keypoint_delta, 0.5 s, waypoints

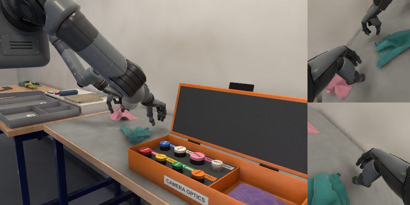R 14 341 1159, 13 98 15, 63 -20 75, 38, tips 17 20 123, 26 74 124, 6 74 125, -13 40 67. L -190 309 1243, 6 100 1, -96 6 -29, 37, tips 17 -20 123, 26 -73 124, 6 -74 125, -13 -40 67. Camera 397, 0 21 98, 100 0 0

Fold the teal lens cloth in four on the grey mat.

R459503524512499513504495507t500500500i500501500m500500500r500500500 L500500500505500501496500499t500500500i500499500m500501500r500500500
